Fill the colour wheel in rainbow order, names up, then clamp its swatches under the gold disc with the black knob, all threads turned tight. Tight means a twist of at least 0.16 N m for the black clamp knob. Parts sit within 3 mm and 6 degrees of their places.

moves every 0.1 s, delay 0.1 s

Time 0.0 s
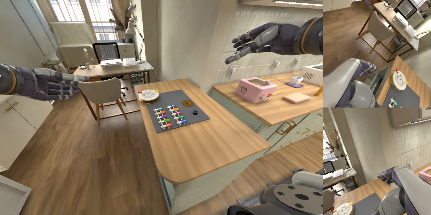C538 R558518343438555557550472582096t515488623i521606624m504606625r487607622l472604602e634558286 L436540334565538566576459449096t515512623i521394624m504394625r487393622l472396602e371564255 E481538

hold
B500500497
B500498490
B500497479
B500495468
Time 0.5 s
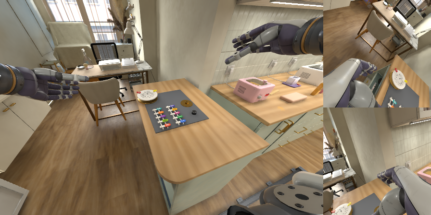C538 R558518343438555557550472582096t515488623i521606624m504606625r487607622l472604602e634558287 L436540334565538566576459449096t515512623i521394624m504394625r487393622l472396602e372564254 E481538

B500493458
B501492449
B501491441
B501490433
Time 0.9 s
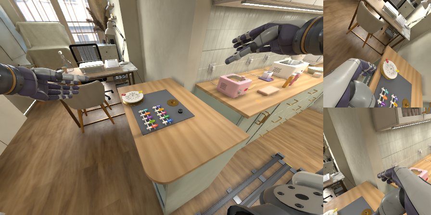C538 R558518343438554557550472582096t515488623i521606624m504606625r487607622l472604602e632558288 L436540334565538566576459449096t515512623i521394624m504394625r487393622l472396602e370564252 E481538

B502489427
B503489423
B503489420
B503489419
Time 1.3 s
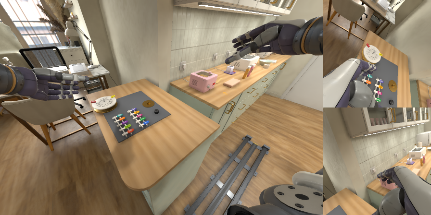C538 R558518343438554557550472582096t515488623i521606624m504606625r487607622l472604602e631558289 L436540334565538566576459449096t515512623i521394624m504394625r487393622l472396602e370564250 E481538

B504489418
B505490419
B505492423
B505493426
